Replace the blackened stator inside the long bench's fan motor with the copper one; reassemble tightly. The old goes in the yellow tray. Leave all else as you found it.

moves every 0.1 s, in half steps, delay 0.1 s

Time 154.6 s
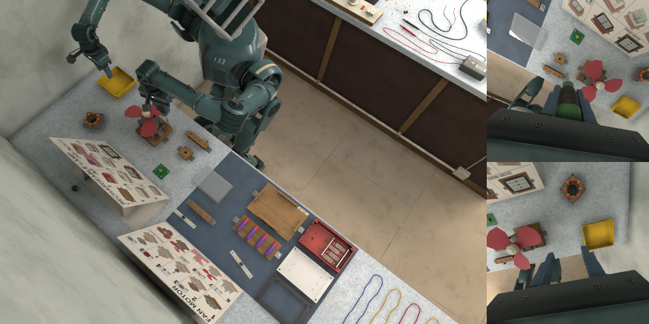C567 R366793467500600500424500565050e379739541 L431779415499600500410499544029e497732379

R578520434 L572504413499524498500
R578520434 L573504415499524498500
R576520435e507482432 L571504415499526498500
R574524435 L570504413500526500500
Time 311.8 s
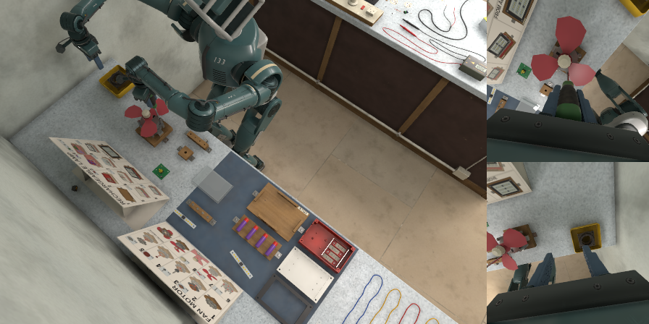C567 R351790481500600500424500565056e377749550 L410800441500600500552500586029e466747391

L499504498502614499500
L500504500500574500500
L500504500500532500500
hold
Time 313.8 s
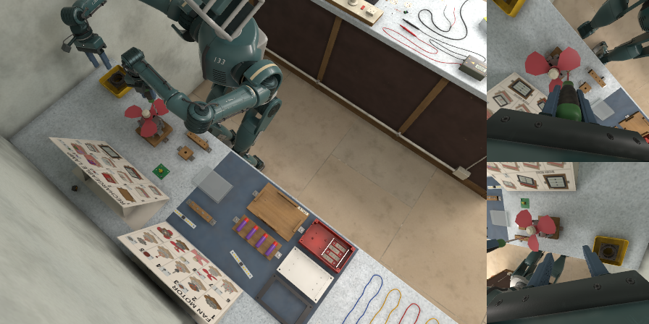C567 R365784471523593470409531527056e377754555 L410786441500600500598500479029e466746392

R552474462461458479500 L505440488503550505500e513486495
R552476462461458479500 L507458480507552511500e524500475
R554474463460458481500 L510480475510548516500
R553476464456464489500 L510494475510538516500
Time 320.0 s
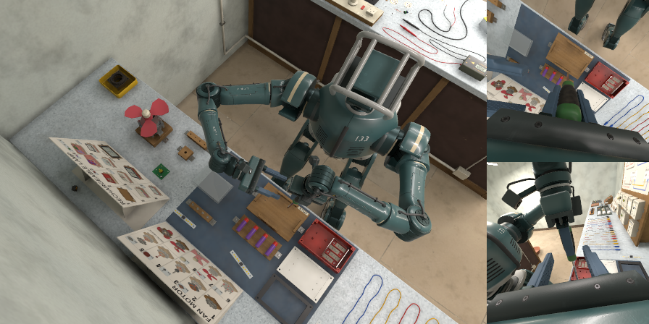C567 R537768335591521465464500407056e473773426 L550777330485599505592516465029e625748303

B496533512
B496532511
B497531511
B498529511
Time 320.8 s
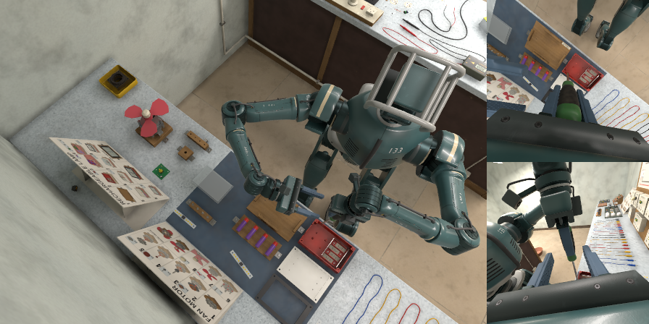C567 R565768321593521471470500404056e495773408 L579777317485599504594516471029e655748295

B498521508
B498519507
B498517506
B499515505
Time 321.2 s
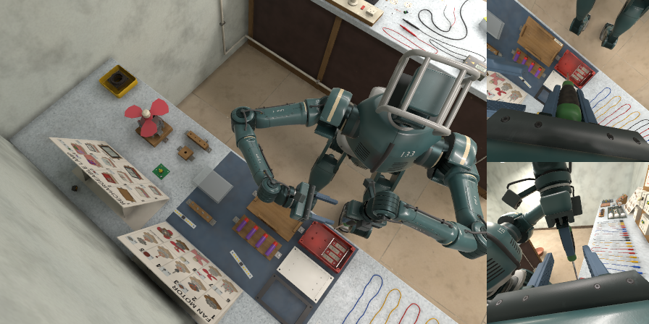C567 R574768317594521473473500404056e503773402 L588777313485599504595516473029e665748292

B499514505
B499512504
B499510503
B499507503
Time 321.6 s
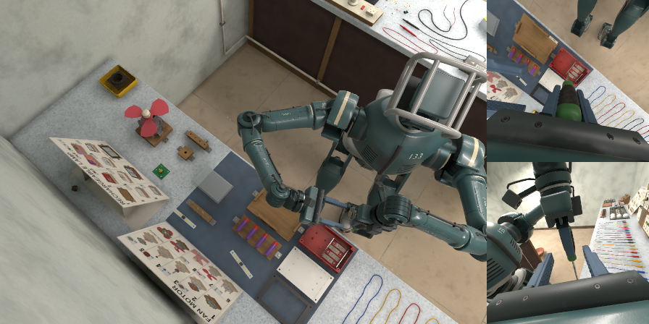C567 R580768314594521474474500404056e508773399 L594777310485599504595516474029e671748291

B500505502
hold
hold
hold
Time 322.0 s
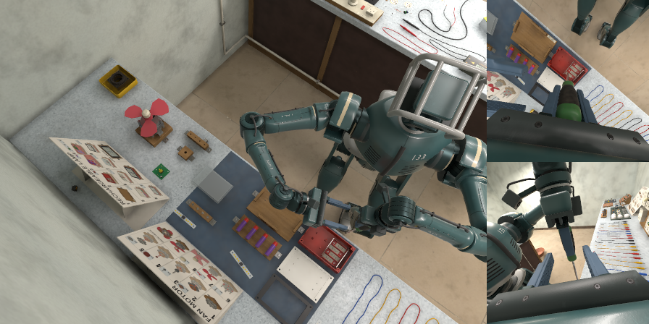C567 R582768313594521475474500403056e509773398 L596777309485599504595516475029e672748290

hold
hold
R525504493
R550508487
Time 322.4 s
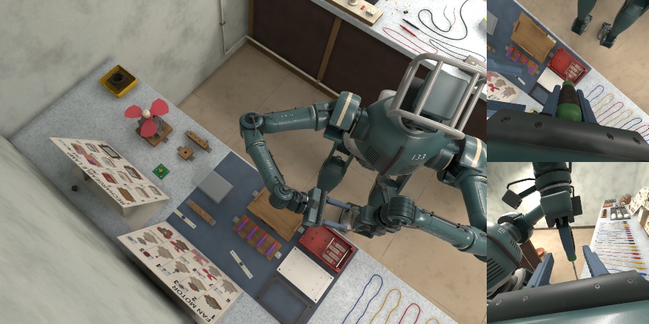C567 R583768313594521474474500403056e509773397 L596777310485599504595516475029e672748290

R566512483500498500500
R566512483
R558512485
R548510487
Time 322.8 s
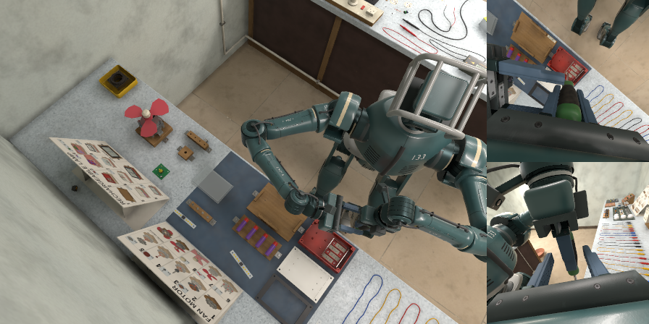C567 R597770309595521475475500403056e511773389 L596777310485599504596516475029e672748290

R529506492
L500500500
hold
hold
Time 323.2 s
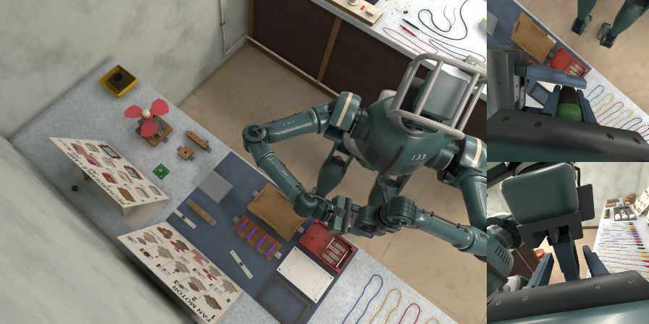C567 R600771309595521475475500403056e512774386 L596777310485599504595516475029e672748290

R500500500500500500460
R500500500500500500460
R500500500500500500460
R500500500500500500460
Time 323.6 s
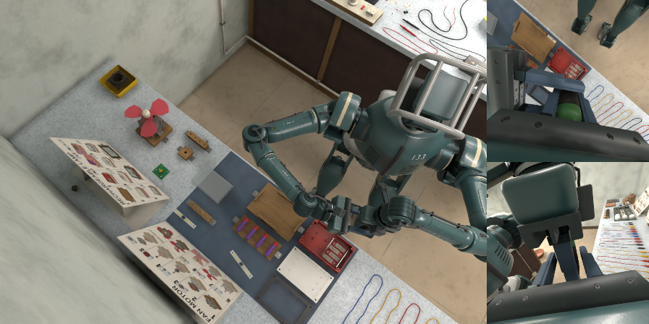C567 R600771309595521475475500403035e512774386 L596777310485599504595516475029e672748290

R500500500500500500464
hold
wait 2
L500500500500500500521
hold
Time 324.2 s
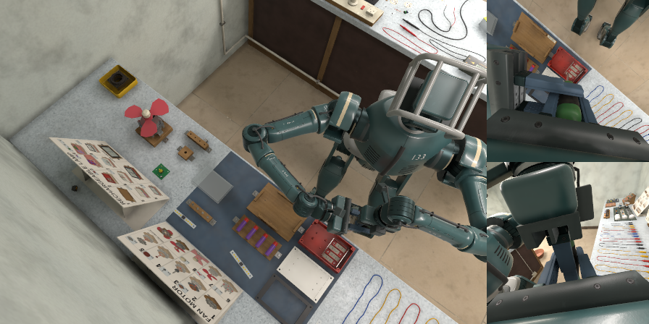C567 R600771308595521475475500403033e512774386 L596777310485599504595516475030e672748290

hold
hold
L500500500
hold
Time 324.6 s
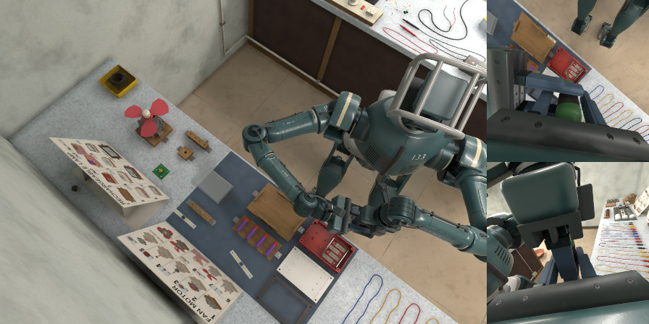C567 R600771309595521475475500403033e512774386 L596777310485599504595516475050e672748290

L502484499
L508458498
L512428497e507450519
L516406498e512430530
L536416488499500498500e532432527
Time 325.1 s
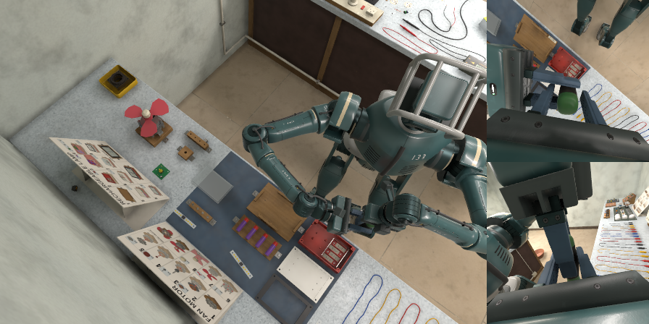C567 R600771308595521475475500403033e512774386 L597766309485599504595516475050e674739294

L565456473499500496500e560462509
R503506495500498508500 L591496460498500494500e586482498
R506518490497496521500 L600520455498500492500e595504492
R509526487495492534500 L602528455498500492500e593516492
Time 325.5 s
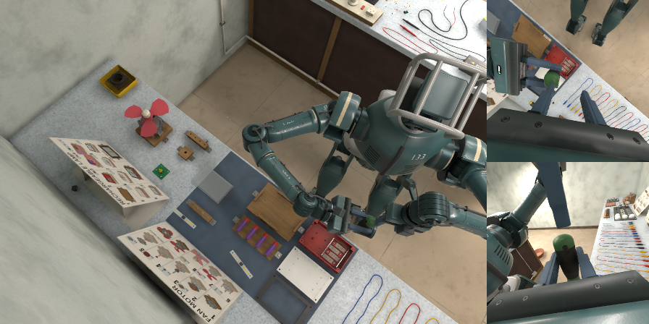C567 R601772308594525476476499403033e512772384 L612759303488599503596512475050e690734295

R512536484493488545500e519446460 L602530455500500492500e593514501
R512542482493486553500 L602530455500500492500e592516505
R511544480492486556500 L602530455497500490500e586522506
R509542479492486556500 L602530455497500490500e585518517
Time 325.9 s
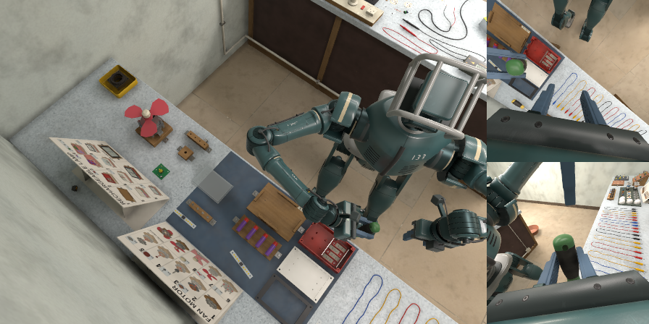C567 R603780305582554482487487402033e517760375 L634765294493600502596507475050e710739295

R507542480494488555500 L600530455498500492500e582522520
R507542478493484553500 L589526460498500492500e569526517
R507544473493478551500 L572520469e551522514
R508548469496472549500 L546512480499500496500e532510512
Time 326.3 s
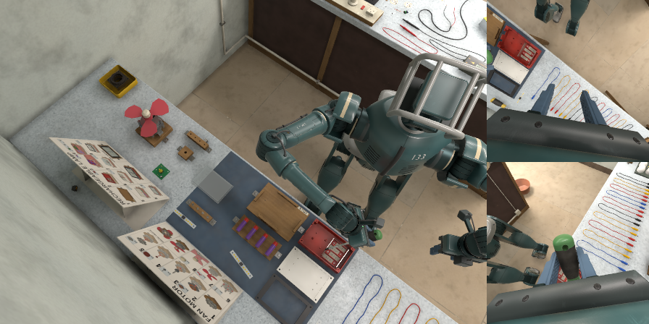C567 R605789300557581487506480402033e528749364 L654771285499600500597501474050e724743299

R509548464496470549500 L520506491e512500507
R509548463498468546500
R504548462498466546500
R507552455498462542500
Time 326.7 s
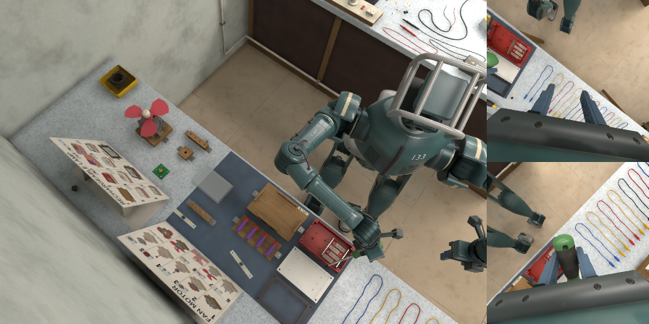C567 R606800292528596495535485407032e544745350 L658772283500600500597500474050e726744300

R510558442498456533500
R509568438498452525500
R507574440500450523500
R504582453500460516500
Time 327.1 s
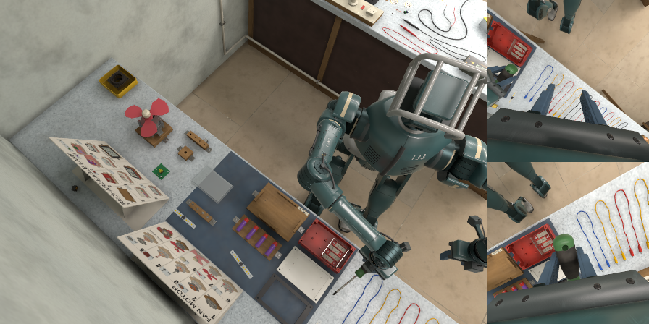C567 R608813280506600500565496424032e561753339 L658772283500600500597500474050e726744300

R505592470
R502604483499496502500
R500608494
R501606498
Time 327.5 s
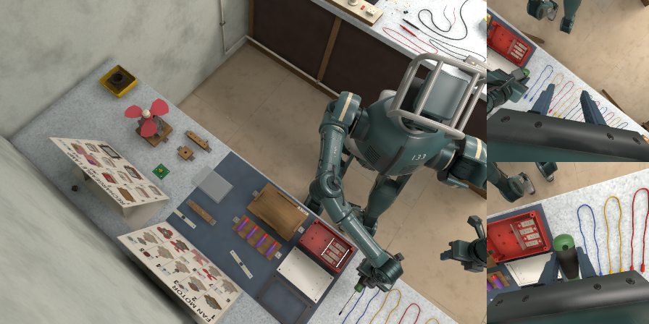C567 R609833275499600500575501434032e567765335 L658772283500600500597500474050e726744300

R500602500
R500586500
R500562500
R500542500e510520497
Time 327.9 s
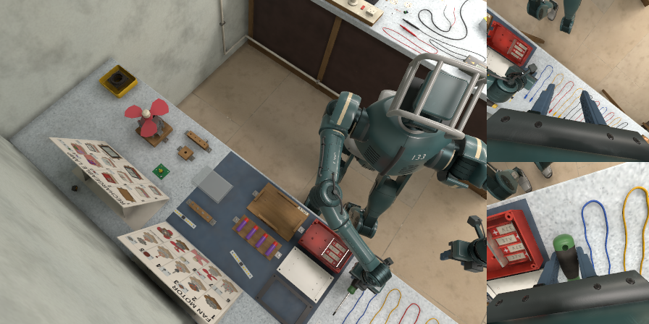C567 R609853275500600500575501434032e569776334 L658772283500600500597500474050e726744300

R500532500e510514497
R500520500
R500508500
hold
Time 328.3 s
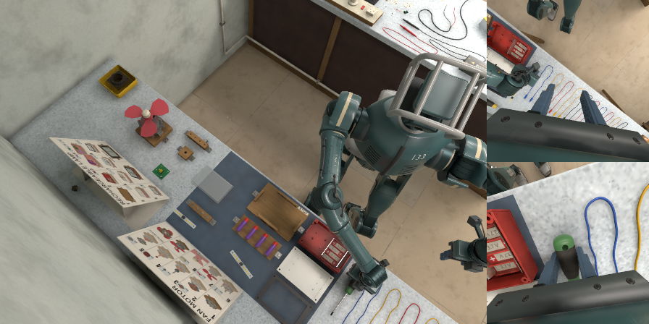C567 R609859275500600500575500434032e570778333 L658772283500600500597500474050e726744300

hold
R500500500
R500500500500500500517
hold
hold
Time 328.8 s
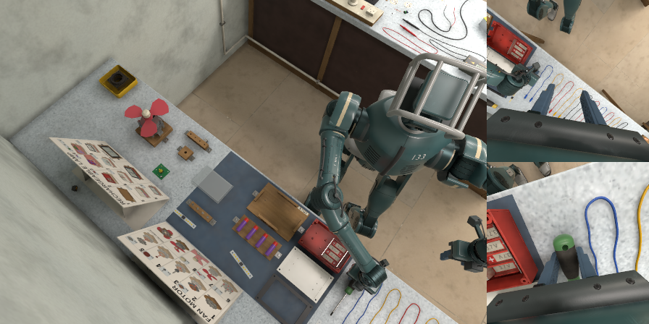C567 R609859275500600500575500434041e570778333 L658772283500600500597500474050e726743300

hold
hold
hold
R500488500
R500464500
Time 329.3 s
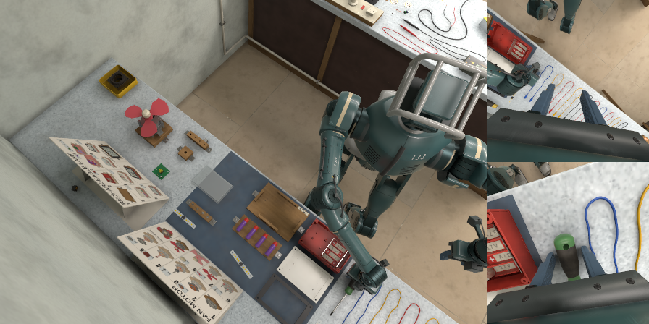C567 R609859275500600500575500434049e570777333 L658772283500600500597500474050e726743300

R500438500
R500416500
R500404500
R500400500
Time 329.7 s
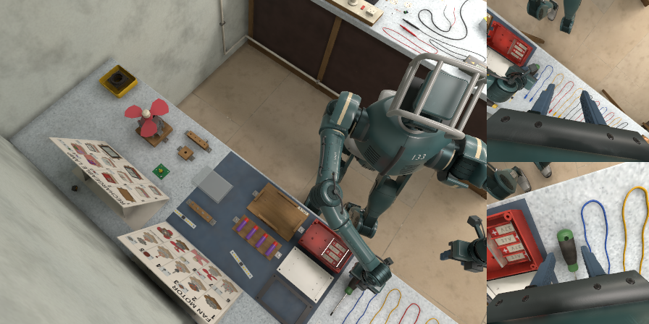C567 R609845275500600500575500434049e567768334 L658772283500600500597500474050e726743300

R501412502
R501434502
R500458500
hold
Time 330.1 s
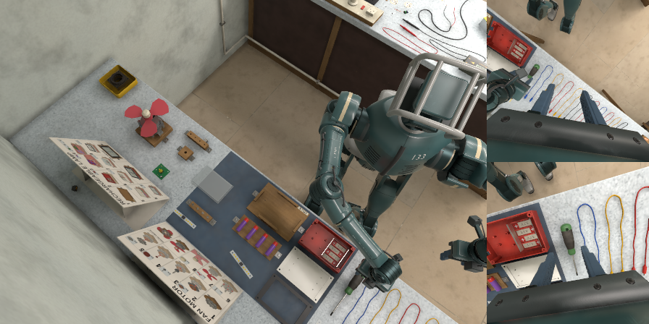C567 R609828275500600500575500434049e566760335 L658772283500600500597500474050e726743300

hold
hold
R498500501
hold
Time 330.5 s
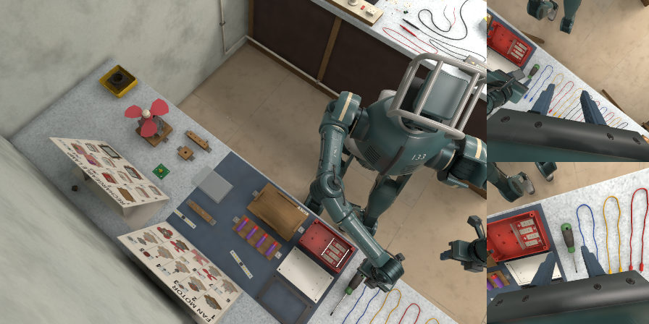C567 R609827275500600500575500434049e566760335 L658772283500600500597500474050e726743300

hold
hold
hold
hold
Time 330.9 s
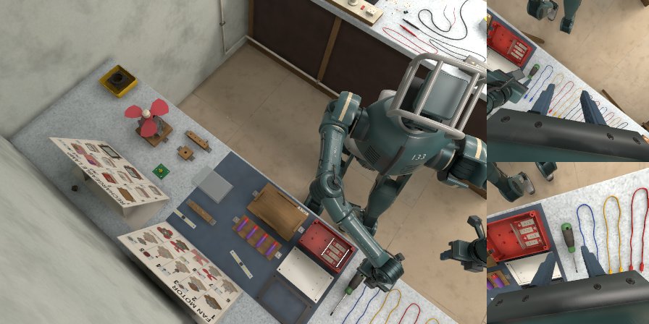C567 R609827275500600500575500434049e566760335 L658772283500600500597500474050e726743300

hold
hold
hold
hold
